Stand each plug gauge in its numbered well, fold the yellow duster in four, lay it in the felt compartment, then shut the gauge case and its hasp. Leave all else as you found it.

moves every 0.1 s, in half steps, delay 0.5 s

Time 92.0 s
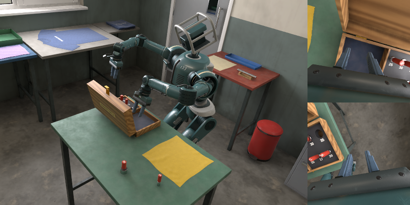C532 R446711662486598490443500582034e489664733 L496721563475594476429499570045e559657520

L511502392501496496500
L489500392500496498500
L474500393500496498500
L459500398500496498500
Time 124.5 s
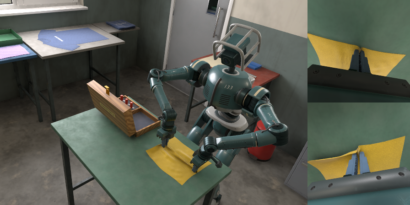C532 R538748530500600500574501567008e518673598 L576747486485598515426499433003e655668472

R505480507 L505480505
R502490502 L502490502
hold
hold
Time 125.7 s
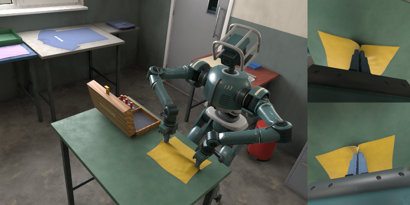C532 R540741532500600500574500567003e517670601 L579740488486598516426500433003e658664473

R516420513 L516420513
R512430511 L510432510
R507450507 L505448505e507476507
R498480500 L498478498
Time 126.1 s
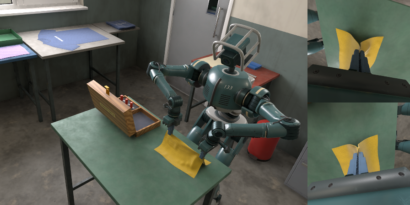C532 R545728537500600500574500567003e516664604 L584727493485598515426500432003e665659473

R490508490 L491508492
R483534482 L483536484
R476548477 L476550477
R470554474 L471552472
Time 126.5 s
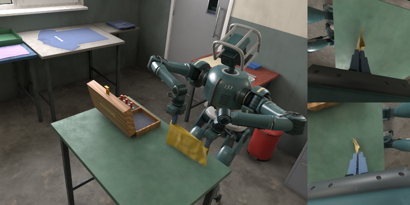C532 R548712540500600500574500568003e517655607 L587711495486598516426500432003e669654475

R465552469 L467550469
R464548466 L464548466
R462546466 L462548464
R462546466 L462546464
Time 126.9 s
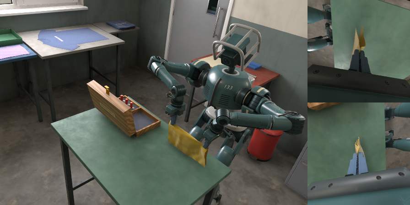C532 R546713538500600500574500568003e517655606 L585712494486598516426500432003e668653475

R462546464 L462544466
R462542464 L462542466
R464540466 L462542466
R464538466 L464540466e456518506
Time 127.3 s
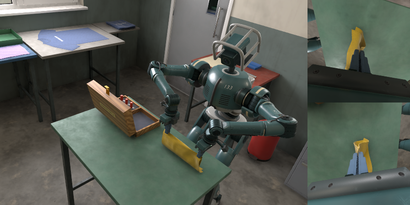C532 R538725531500600501574499567003e518662602 L577724486486598516426500433003e661658474

R466536467 L466536467
R465534469 L467534469
R467534471 L467532471
R472526474 L472526474
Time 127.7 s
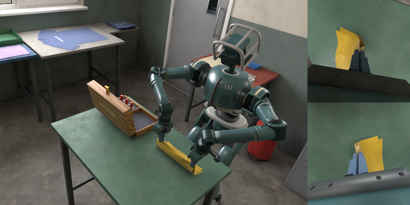C532 R531734524500600501574499567003e519668596 L570733480486598516426500433003e652663473

R481518480500500502518 L481520482498500500517
R492510490 L492510490
R496504497
R500500500498500500500
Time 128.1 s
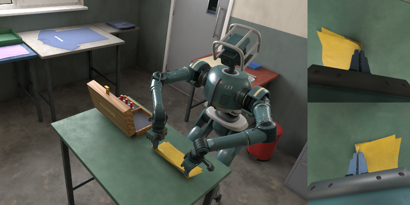C532 R524742517500600501574499567003e523674590 L563741473486598516426500433003e643667475

R500496500 L498498500
R494488497 L495490495
R490476490 L491478492
R489464484500496500500 L488462488
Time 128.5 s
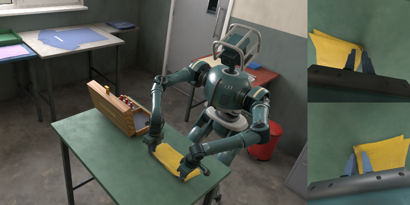C532 R519746513500600501574500567021e526677586 L558745469486598515426500433020e637671476

R491456482502490500500 L491450486
R499462484502480502500 L512450492
R511476486499472504509 L540458502
R520488490499468504500 L569460511
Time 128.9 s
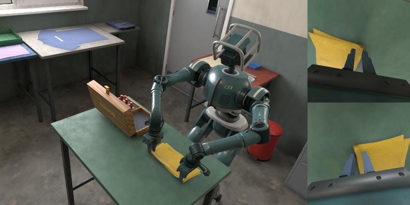C532 R518744513500600500574500567021e526677586 L558744468486598515426500433020e637671476

R526492491499464504512 L586458519
R528492493501462504500 L595456523e606470488
R528494493501462504505 L600458522e605472496
R528494493501462504500 L598458521
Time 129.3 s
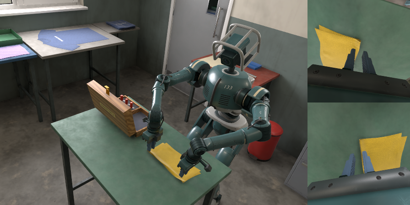C532 R518737509499600500566500575021e529674583 L558734467486598515426500433020e637667477

R528496493499462504504 L595458523
R528494493500462502500 L590458522
R528494493502462502505 L580464518
R528494491501464504500 L557476511
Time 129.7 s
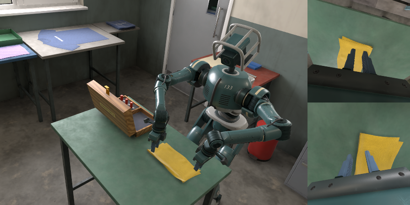C532 R523735507496600500544502590038e530672582 L577725470486598515426499433020e656661473

R528494491499462504504 L535486507
R528494493499462504500 L518492503
R526494493501462504505
R528494491501464504500 L500500500
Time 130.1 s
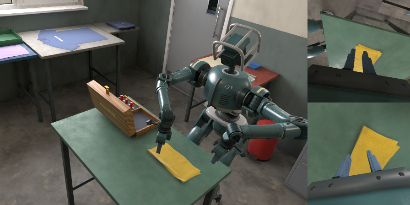C532 R528734506494600498521503598043e530671581 L594717474486598515426499432020e677659475

R528494491502464502500
R528494491500462502500
R528494491499462504500
R530494492499462504500
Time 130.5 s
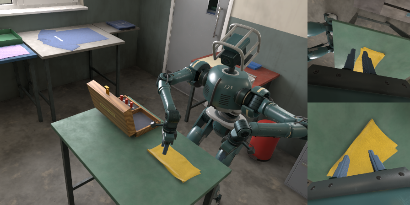C532 R534732505492600496493503600052e531670580 L603713476486598515426500433020e686660476

R528496491501462504500
R526496493502466502500
R524496494502470502500
R517496495500478502500
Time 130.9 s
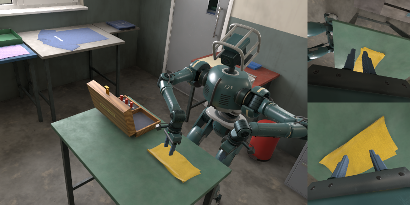C532 R541731502490599494463502593057e533669579 L603713476486598515426500433020e686660476

R509498498500486502500
R504498499
hold
R500500500
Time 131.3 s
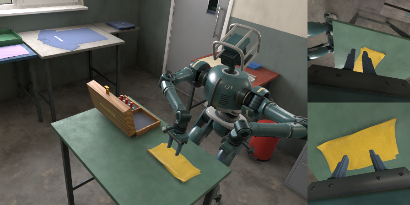C532 R546730501490599492442500581057e534668577 L603713476486598515426500433020e686660476

hold
hold
hold
R502512500e500500502
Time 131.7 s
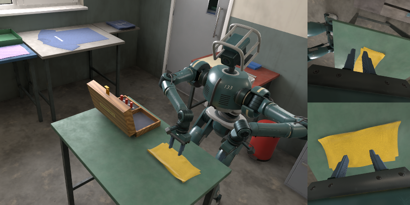C532 R549729500489599491433500574057e535668577 L603713476486598515426500433020e686660476

R504528503e500506500
R507550505500502500500
R509568506500504500500
R507570503500504500500
R504562503
R502544500
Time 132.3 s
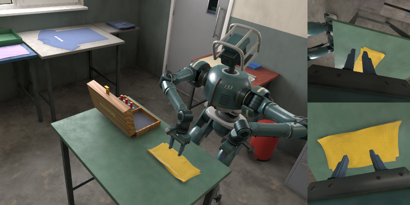C532 R549731500489599491433500574057e535668577 L603713476486598515426500433020e686660476

R502528500
R502518500
R500518500500500498490
R500518502500500498490
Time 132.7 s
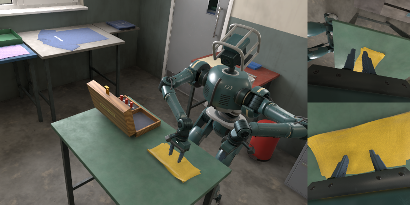C532 R550744501489599491435499576057e535674576 L603713476486598515426500433020e686660476

R502518502500500500490
R502518500500500500490
R502518500502500498490
R502518502502500498490
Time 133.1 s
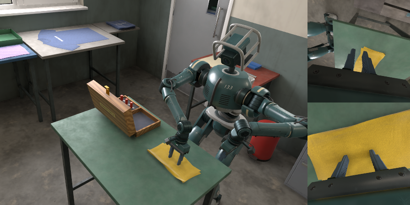C532 R550748501489599491435500576057e536676576 L603713476486598515426500433020e686660476

R502518502500500498490
R500518502500500500490
R500518502502500500490
R502518502502500498490
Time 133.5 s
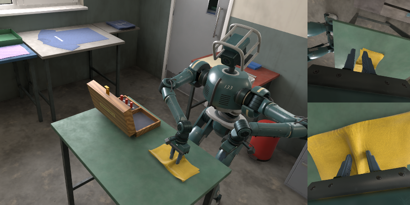C532 R550748501489599490435500576037e536676576 L603713476486598515426500433020e686660476

R502518502500500498491
R500518502500500500494
R500518502502500500494
R502518502502500498495
